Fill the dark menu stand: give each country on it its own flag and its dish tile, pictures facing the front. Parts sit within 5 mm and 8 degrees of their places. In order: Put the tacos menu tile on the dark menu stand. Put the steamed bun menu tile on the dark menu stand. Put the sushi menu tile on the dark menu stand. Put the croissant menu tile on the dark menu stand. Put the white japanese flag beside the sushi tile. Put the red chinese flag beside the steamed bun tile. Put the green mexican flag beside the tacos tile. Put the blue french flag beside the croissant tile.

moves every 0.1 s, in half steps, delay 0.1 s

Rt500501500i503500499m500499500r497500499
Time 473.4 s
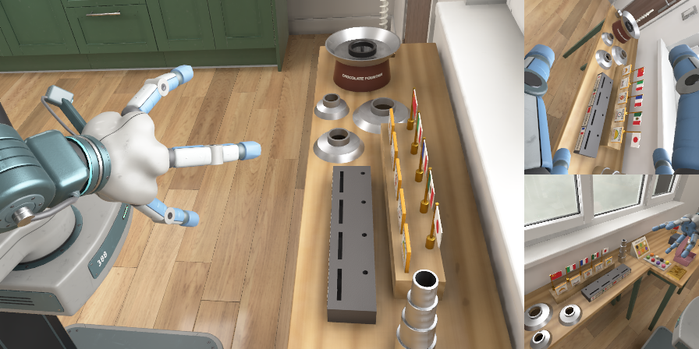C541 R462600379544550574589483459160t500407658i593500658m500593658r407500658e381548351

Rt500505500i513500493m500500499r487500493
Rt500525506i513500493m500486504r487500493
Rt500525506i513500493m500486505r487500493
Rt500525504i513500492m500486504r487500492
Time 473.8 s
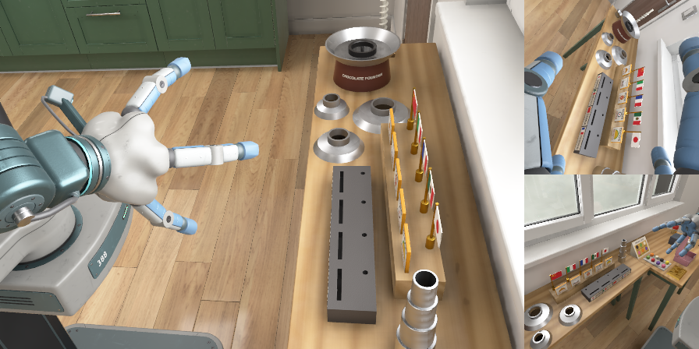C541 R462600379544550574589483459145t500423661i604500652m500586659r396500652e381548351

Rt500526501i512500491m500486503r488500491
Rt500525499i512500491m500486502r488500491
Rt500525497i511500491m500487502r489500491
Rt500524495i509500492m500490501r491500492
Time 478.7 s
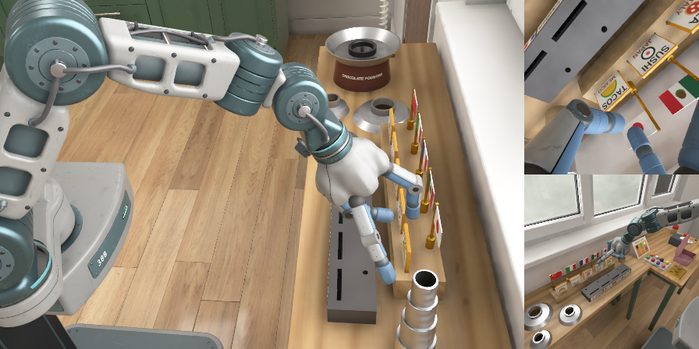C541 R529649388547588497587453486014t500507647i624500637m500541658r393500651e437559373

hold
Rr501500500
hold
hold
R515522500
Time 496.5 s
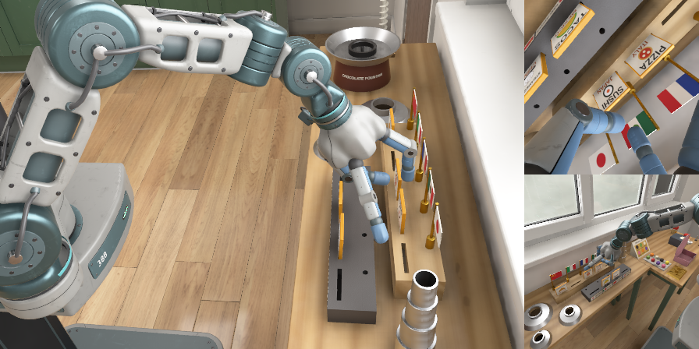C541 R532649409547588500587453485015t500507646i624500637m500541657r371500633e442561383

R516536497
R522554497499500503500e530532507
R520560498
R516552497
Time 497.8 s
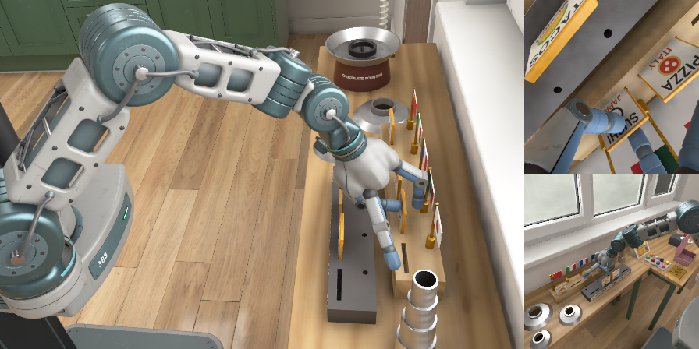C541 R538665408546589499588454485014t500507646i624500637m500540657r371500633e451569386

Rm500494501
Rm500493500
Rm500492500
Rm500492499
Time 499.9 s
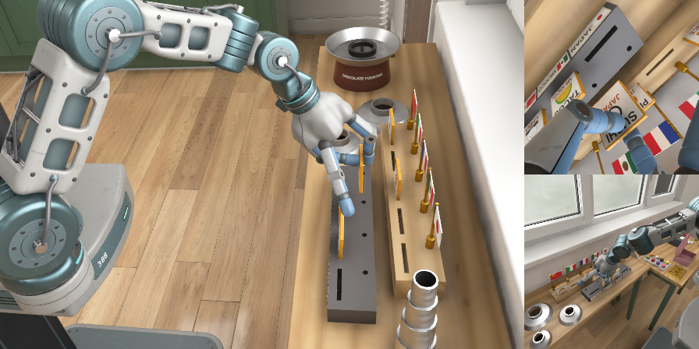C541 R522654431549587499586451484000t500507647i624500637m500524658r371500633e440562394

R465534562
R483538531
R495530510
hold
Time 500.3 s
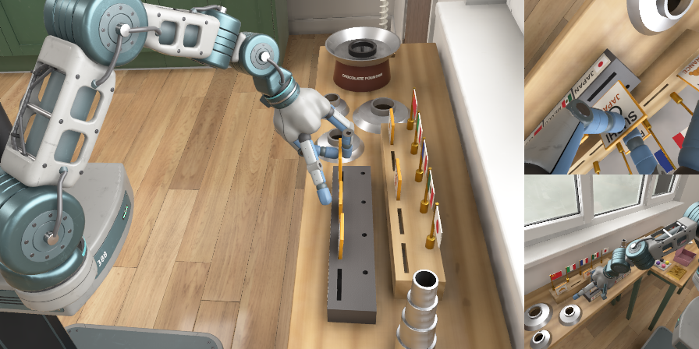C541 R516660442549587499586451484000t500507647i624500637m500524658r371500633e439565402

hold
hold
hold
R504506499
R506512498499502498500
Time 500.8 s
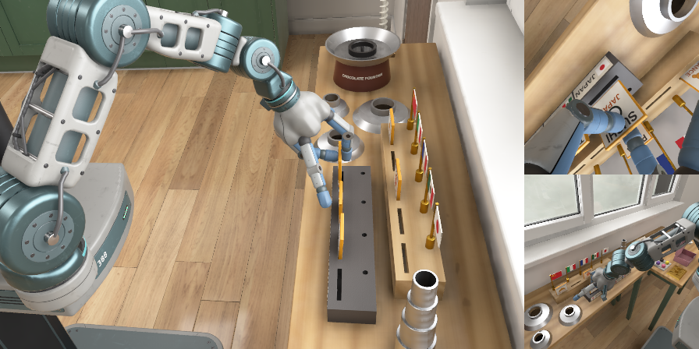C541 R516661442549587499586452484000t500507647i624500637m500524658r371500633e440566402

R504514499
R500514500
R498514501
R500516500
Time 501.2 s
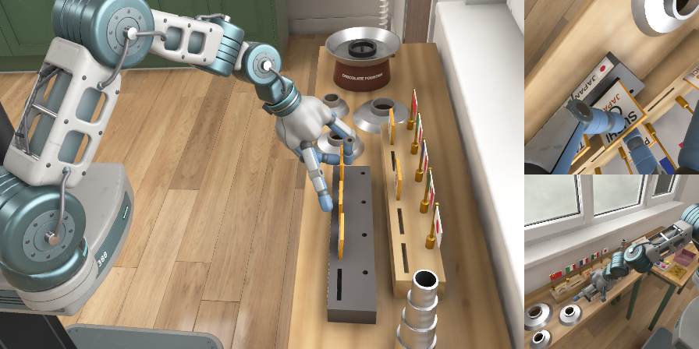C541 R516664441550587498585451484000t500507647i624500637m500524658r371500633e441567403

R500516500
R500514500499500498500
R500512500
R498510501
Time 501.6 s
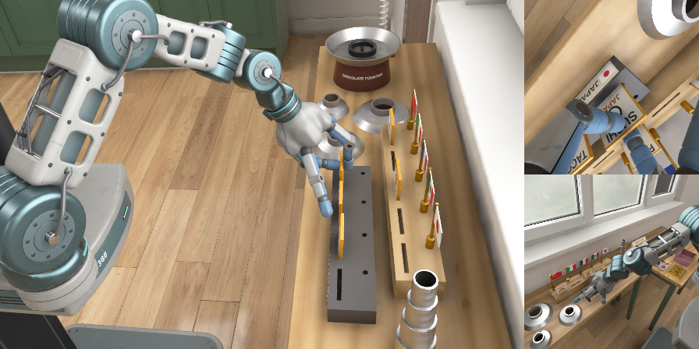C541 R517667441550587498585450484000t500507647i624500637m500524658r371500633e441569404

hold
hold
R500500500
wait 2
Rt500500499m500505499
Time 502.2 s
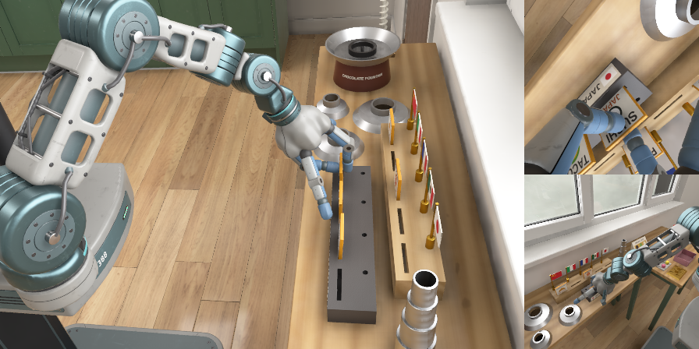C541 R516668442550586498585450484000t500507647i624500637m500524658r371500633e442569405

Rt500501498
Rm500505499
Rm500505498
Rt500500501m500508500
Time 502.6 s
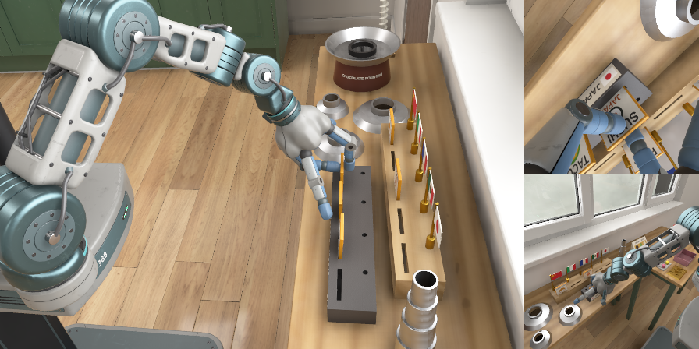C541 R516668442550586498585450484003t500508645i624500637m500530657r371500633e442569405

Rm500510501
hold
hold
hold
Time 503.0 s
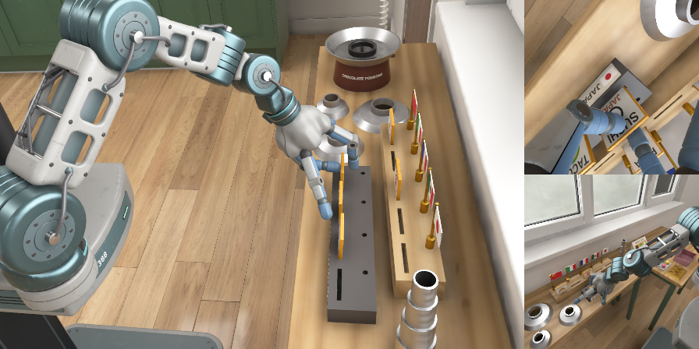C541 R516668442550586498585450484013t500508646i624500637m500539658r371500633e442569405

R496482501
R495464504m500501500
R503454516
R519454532
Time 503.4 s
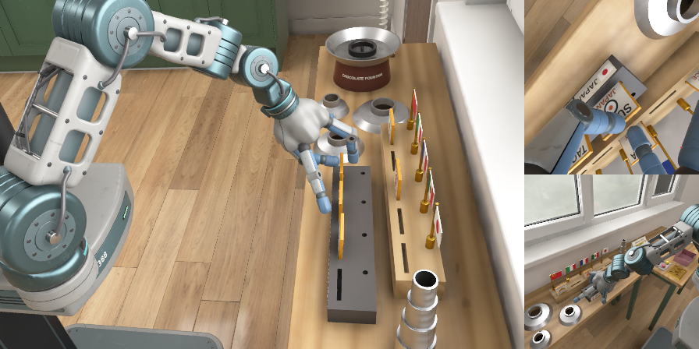C541 R516664442550586498585450484014t500508646i624500637m500540658r371500633e440567404

R540454552501500502500
R554456565
R563466572501498502500
R565474574501498502500
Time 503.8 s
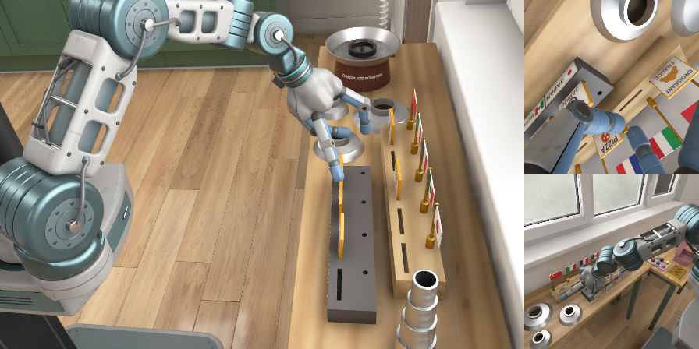C541 R524654453549587499586451484014t500508646i624500637m500541658r371500633e445567409

R565480572501498502500
R562482568
R549486554500500500500
R535490537500500500500e523526533
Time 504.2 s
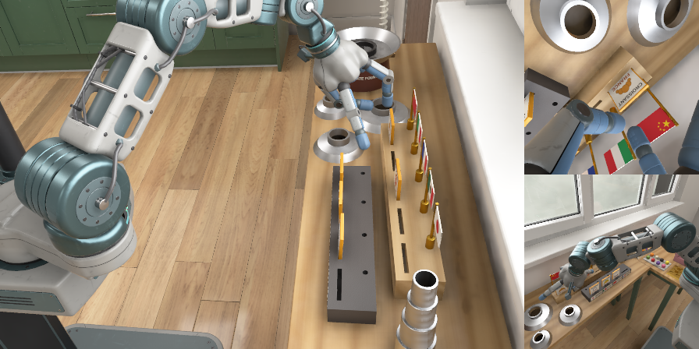C541 R537650468548588499587453485014t500508646i624500637m500541658r371500633e455573421

R518494517
hold
hold
R500500500
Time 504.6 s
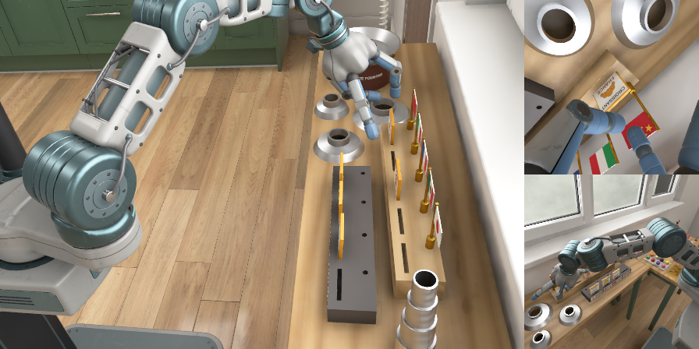C541 R541649471547588499587453485014t500508646i624500637m500541658r371500633e459577426

hold
hold
R512522498501500502500
R524546497
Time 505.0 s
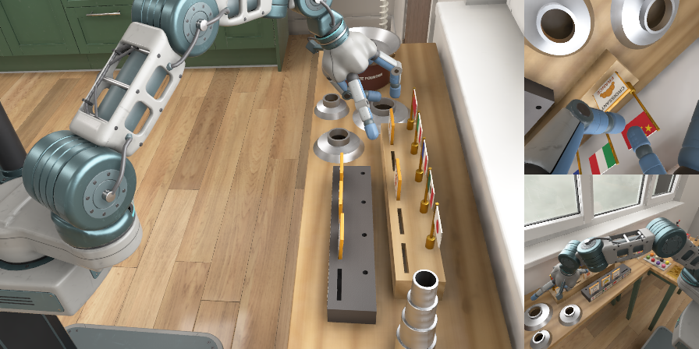C541 R541650471548588500587453485014t500508646i624500637m500541658r371500633e459577426

R528562495501500502500
R518558498
R512546498
R508534499
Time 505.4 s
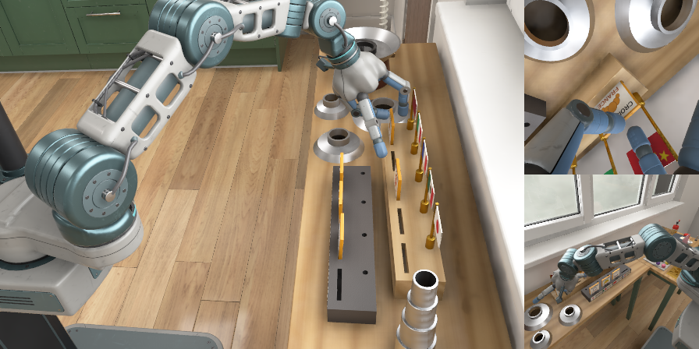C541 R546661471546589499587454485014t500508646i624500637m500541658r371500633e463582427

R506520498
hold
hold
hold
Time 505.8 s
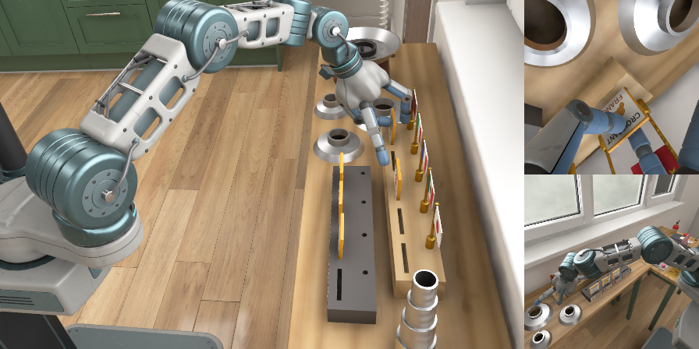C541 R547665470547588500587454485014t500508646i624500637m500541658r371500633e465585428

hold
Rm500494501
hold
Rm500494501
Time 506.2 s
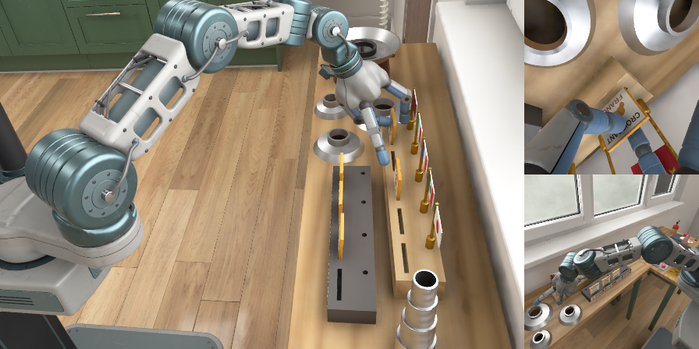C541 R547665470547588500587454485012t500508646i624500637m500538658r371500633e465585428

Rm500492500
Rm500491499
Rm500491498
Rm500494499
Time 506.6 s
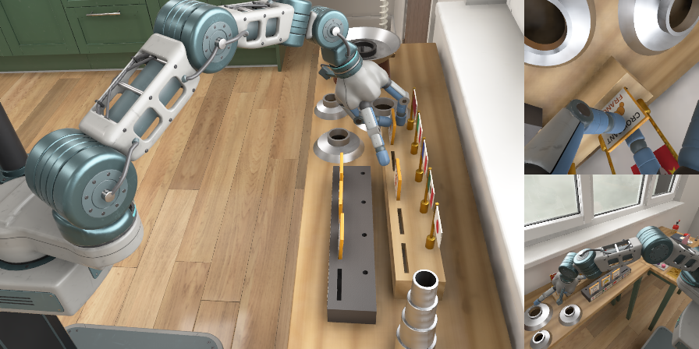C541 R547665470547588500587454485002t500508646i624500637m500529658r371500633e465585428

Rt500499500m500495499
Rm500493499
Rm500491498
Rm500490498
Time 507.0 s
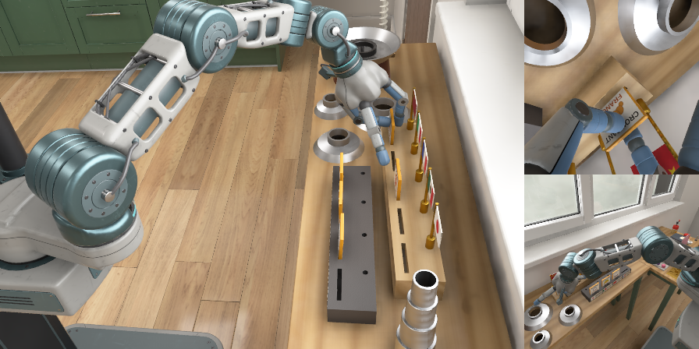C541 R547665470547588500587454485000t500506647i624500637m500525658r371500633e465585428

Rt500502500m500491497
Rt500503499m500492496
R500492500
R500476500
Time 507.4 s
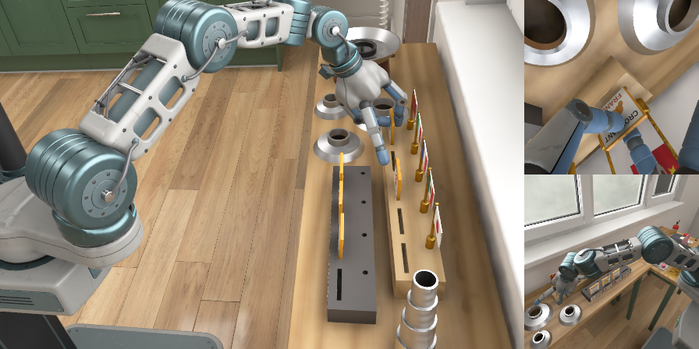C541 R547665470547588500587454485000t500507647i624500637m500524658r371500633e465585428

R495464491
R486464475
R475474449499502498500
R466484427499504496500
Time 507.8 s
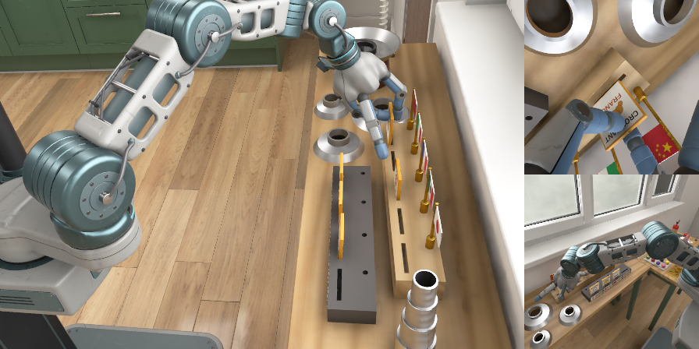C541 R545658467547588500587454485000t500507647i624500637m500524658r371500633e463581425

R463492409
R466494400501502497500
R472494393
R475494395
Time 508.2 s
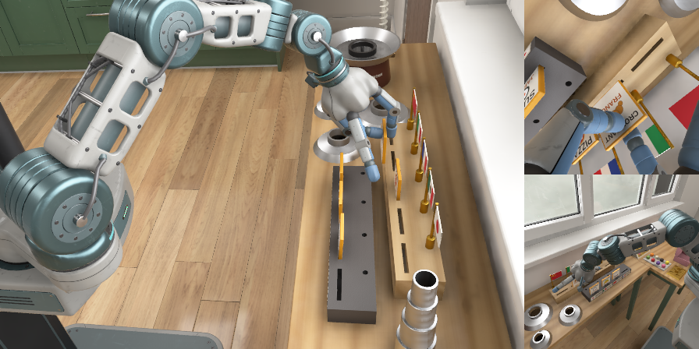C541 R538657448549587499586451483000t500507647i624500637m500524658r371500633e455573411

R479496393e464480427
R481496395
R479496393
R477496396
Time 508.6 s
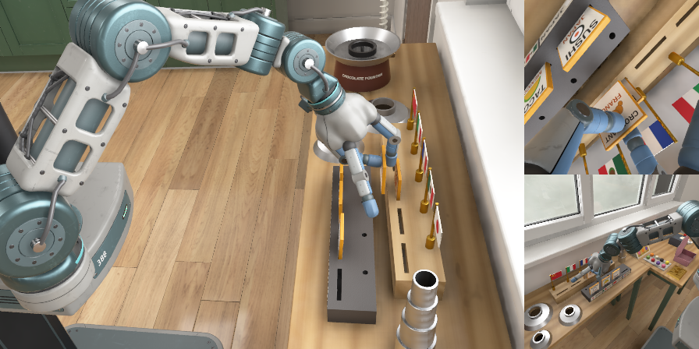C541 R533655426549587499585451483000t500507647i624500637m500524658r371500633e447567396

R473498395
R469498396
R461500399
R453502404
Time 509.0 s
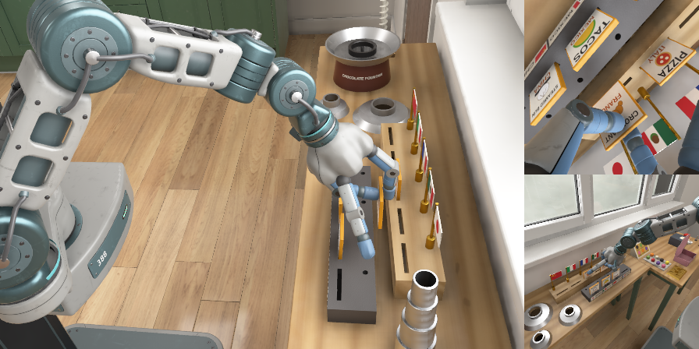C541 R527655404549587499586451483000t500507647i624500637m500524658r371500633e440562383

R440504412
R429506422e436484457
R428510433
R434512443
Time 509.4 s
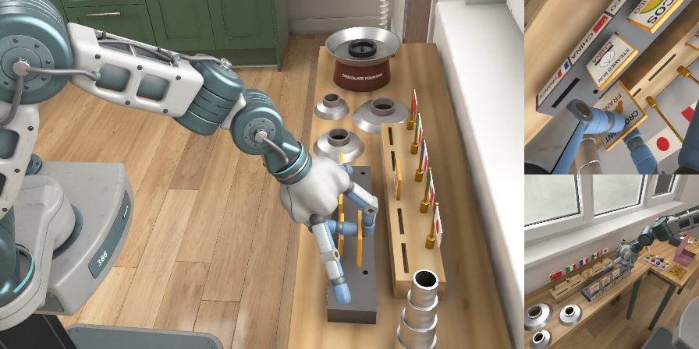C541 R514656387549587499586451483000t500507647i624500637m500524658r371500633e428557372

R456518461
R479526479
R494524494
hold
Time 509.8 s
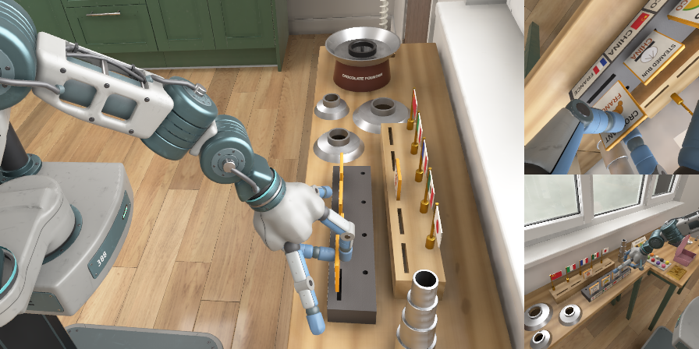C541 R506660380549587499586451483000t500507647i624500637m500524658r371500633e421556368

hold
hold
R502506499
R503514497500498500500
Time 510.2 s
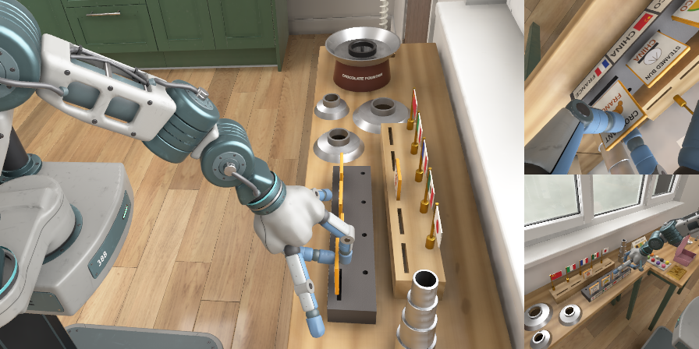C541 R506661380549587499586452483000t500507647i624500637m500524658r371500633e422556368

R503518497
R501516497
R498516501501500497500
R498518501
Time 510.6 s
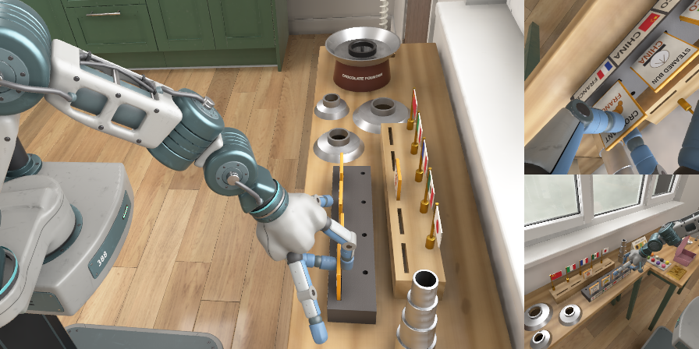C541 R507665379549587499586451483000t500507647i624500637m500524658r371500633e424557369

R498518501499500498500
R500514500
hold
hold
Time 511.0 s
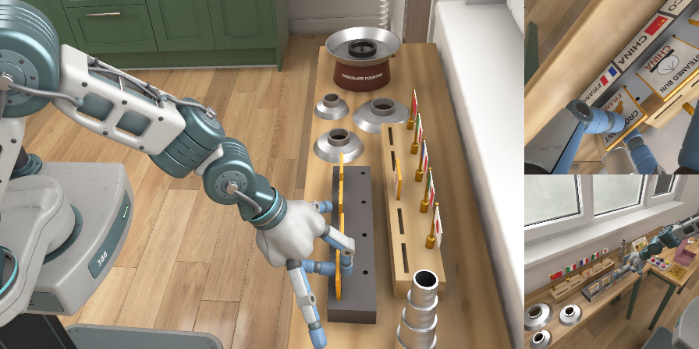C541 R506668379550587499585450483000t500507647i624500637m500524658r371500633e426559369

hold
Rt500501498m500505499r505500505
Rr511500510
Rt500501497m500505499r511500510
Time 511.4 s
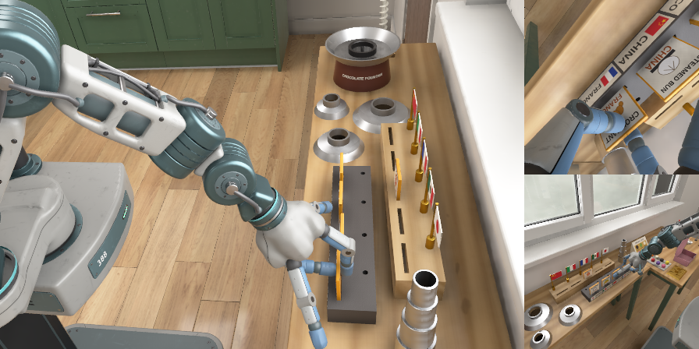C541 R506668379550587499585450483001t500507646i624500637m500527658r374500636e426559369

Rm500505499r512500510
Rt500500501m500508501r512500509
Rm500508501r511500508
Rr508500505
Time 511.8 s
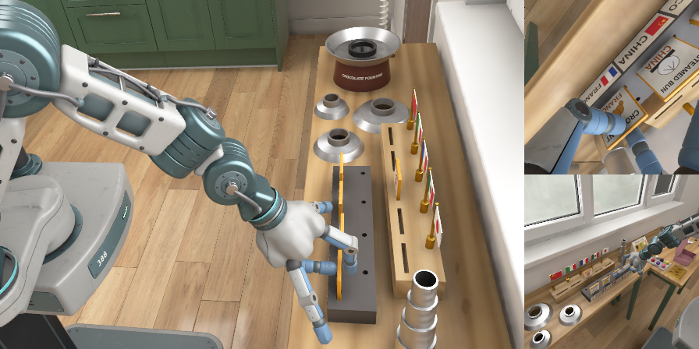C541 R506668379550587499585450483008t500508645i624500637m500534657r388500648e426559369

Rm500503500r505500503
hold
Rr504500502
hold
hold
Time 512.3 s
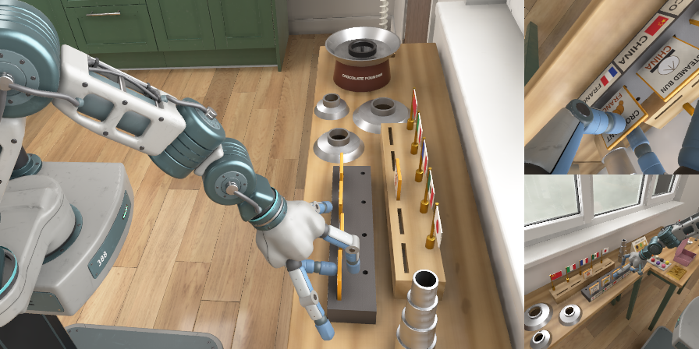C541 R506668379550587499585450483012t500508646i624500637m500538658r396500653e426559369

R496482501r503500501
R495464504499500498500
R511454509
R536454514499500496500
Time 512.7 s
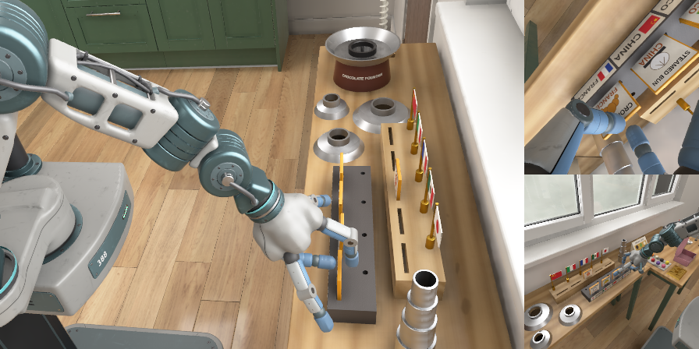C541 R506663380551586499585450483012t500508646i624500637m500538658r400500654e423557369

R564454517498500494500
R580452521498500494500
R590452520496500495500
R594452518496500493500
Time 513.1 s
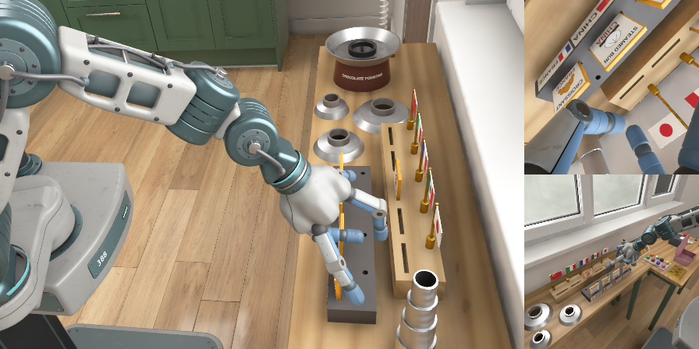C541 R520653383554584498583447484012t500508646i624500637m500538658r400500654e426557370

R591454517498500492500
R584456519498500494500e547518515
R568464516e537518511
R548474512499500496500
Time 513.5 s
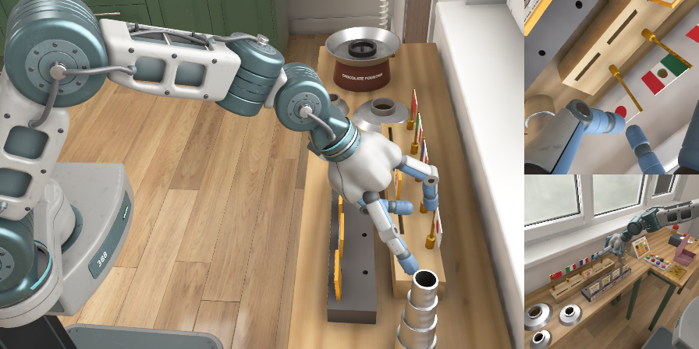C541 R538644387556582497581444485012t500508646i624500637m500539658r400500654e437559373

R525486505
hold
hold
hold
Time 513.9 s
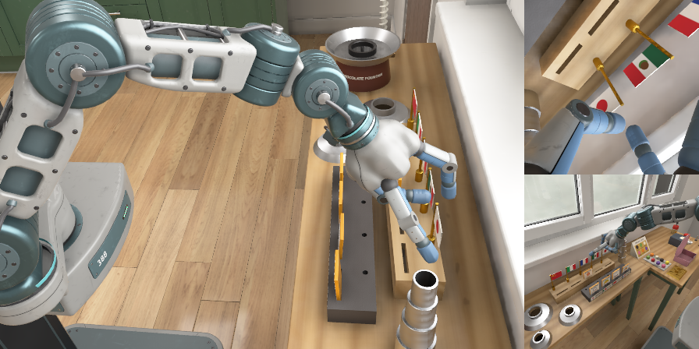C541 R543642388558582496581443485012t500508646i624500637m500539658r400500654e441561374

hold
R508516498501500502500
R515532493501498502500
R517540495
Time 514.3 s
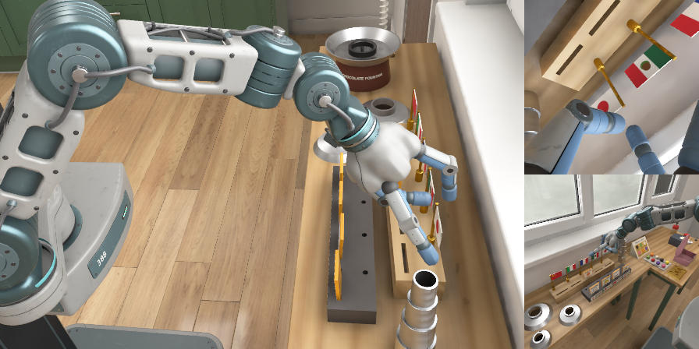C541 R543644388557582497581443485012t500508646i624500637m500539658r400500654e441562374

R512534498
R507528502
R506526500
R504516501
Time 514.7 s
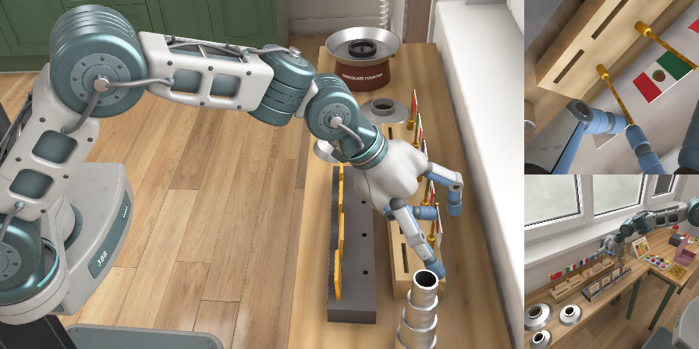C541 R546651387557582497581443486012t500508646i624500637m500539658r400500654e446565375

hold
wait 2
R499500498
hold
Rm500493500
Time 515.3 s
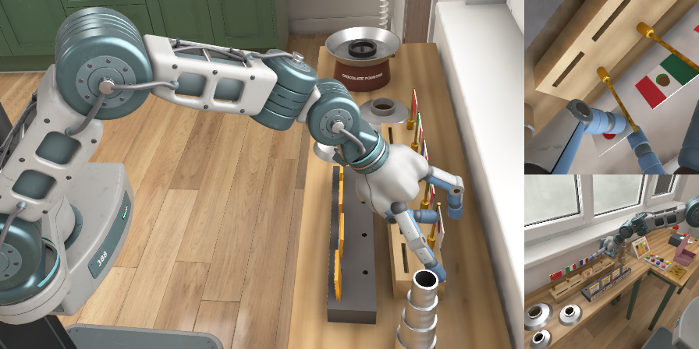C541 R546652387557582497581443486012t500508646i624500637m500539658r400500654e447566375

Rm500495501
Rm500495501
Rm500495501
Rm500494500
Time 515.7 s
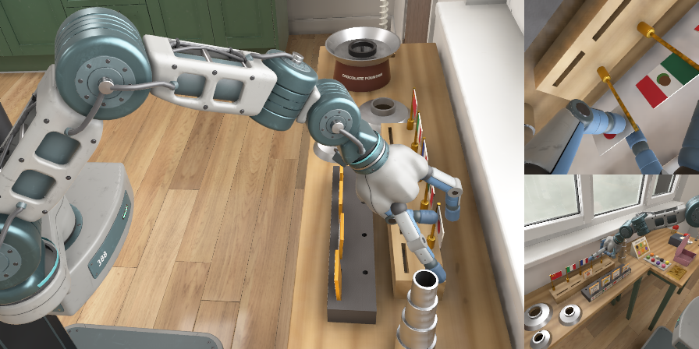C541 R546652387557582497581443486007t500508646i624500637m500534658r400500654e447566375

Rm500493500
Rm500492499
Rm500492498
Rm500494499
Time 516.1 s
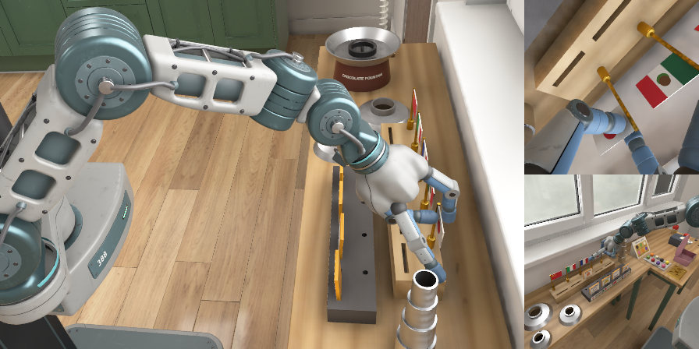C541 R546652387557582497581443486000t500508646i624500637m500526659r400500654e447566375

Rt500499500m500496499
Rt500499501m500494499
Rm500493498
Rm500492498
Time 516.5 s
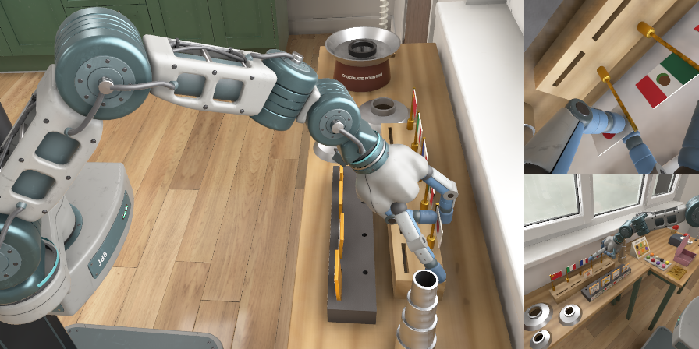C541 R546652387557582497581443486000t500507646i624500637m500521658r400500654e447566375

Rm500492497
R500496500t500501500m500492497
R500488500t500502499m500492496
R499472503
R494452506
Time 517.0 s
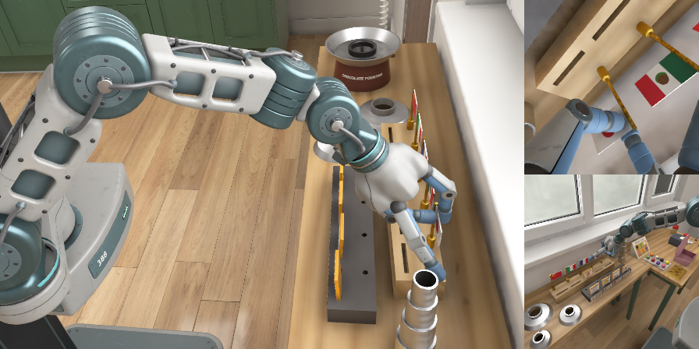C541 R546651387557582497581443486000t500506648i624500637m500520658r400500654e446565375

R481444521
R467448542
R458464566
R452484587499500503500
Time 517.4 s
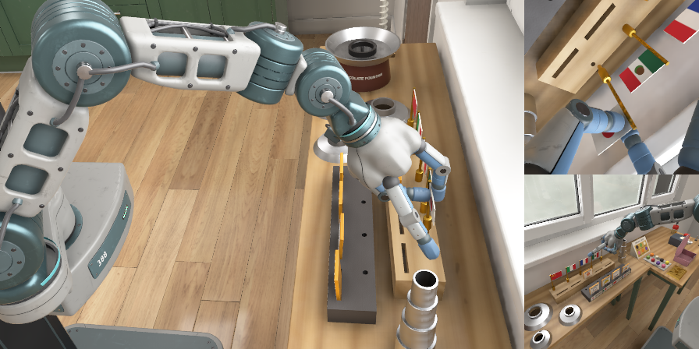C541 R542641392557582497581443486000t500507647i624500637m500519658r400500654e441560376

R458504599499500504500
R469522606499502504500e507516556
R478532610499502504500
R481534611499502504500
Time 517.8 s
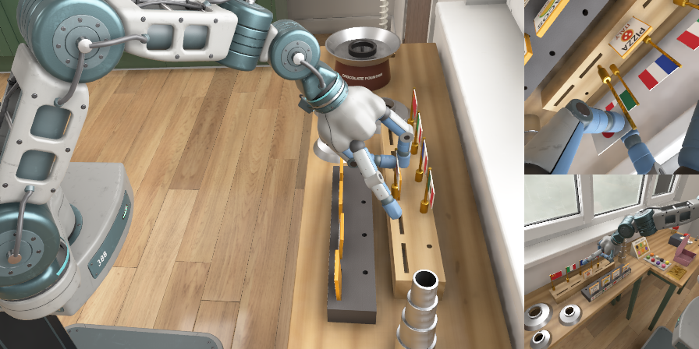C541 R534641411556583497582445486000t500507647i624500637m500519658r400500654e439559384

R482524609499500504500
R478514602499500503500
R478506583
R480506561
